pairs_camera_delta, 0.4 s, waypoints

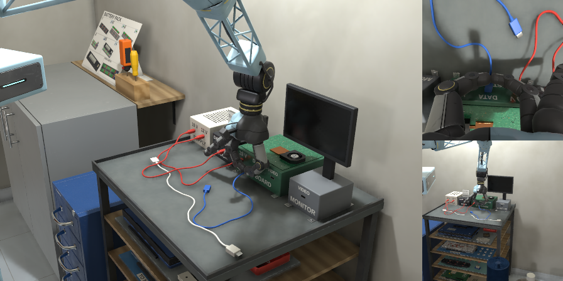R 92 84 1353, -6 91 42, -63 -36 69, 0, tips 0 -15 159, 30 126 156, 0 4 161, -30 108 169. Base. Camera 676, 0 -91 -41

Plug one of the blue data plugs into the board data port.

position x=+0 y=+0 z=+0 grip=+6 thumb thumb_x=+0 thumb_y=-1 thumb_z=-1 index index_x=+0 index_y=-1 index_z=+1 middle middle_x=+0 middle_y=+12 middle_z=-2 ring ring_x=+0 ring_y=+14 ring_z=-10 | base forward=+0 left=+0 turn_left=+0.0
